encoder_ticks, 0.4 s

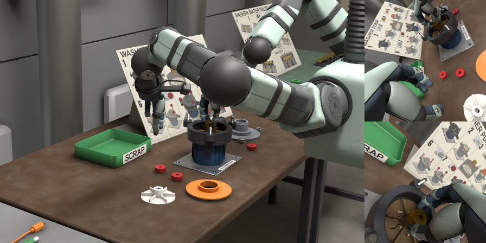R joints 144 -14 60 111 65 -14 52, 428 11 121, 1 0 -100, 89 -46 1, 24, tips 13 21 105, 20 58 105, 5 58 105, -8 34 55. L joints 156 68 39 113 53 -35 -97, 426 277 176, 0 0 -100, -47 88 0, 31, tips 13 -18 104, 20 -61 105, 5 -61 105, -8 -34 55. Torso joints 658. Base. Camera -331 1405 643, 49 -81 -32, -85 -53 3
3682,1891,2726,3309,2790,1889,2634,24,13,21,105,20,58,105,5,58,105,-8,34,55,3823,2817,2489,3333,2653,1646,945,31,13,-18,104,20,-61,105,5,-61,105,-8,-34,55,658,0,0,2048

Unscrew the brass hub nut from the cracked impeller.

3680,1883,2725,3300,2795,1878,2643,22,13,20,105,20,51,105,5,58,105,-8,34,54,3823,2818,2489,3334,2653,1646,944,31,13,-17,105,20,-61,105,5,-61,105,-8,-34,56,658,0,0,2048
